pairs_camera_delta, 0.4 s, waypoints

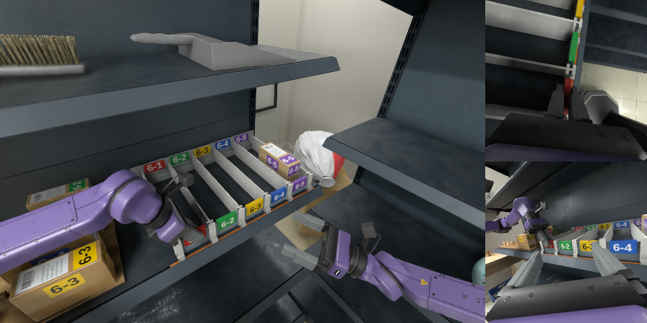R 119 167 520, -90 -35 25, 41 -52 75, 94. L -116 177 539, 42 55 72, 56 47 -69, 15. Base. Head 0 34. Camera 1399, 0 -82 -57

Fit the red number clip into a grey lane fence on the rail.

R: position x=+0 y=+0 z=+0 grip=+1 | L: position x=+0 y=+5 z=+2 grip=+13 | base forward=+0 left=+0 turn_left=+0.0
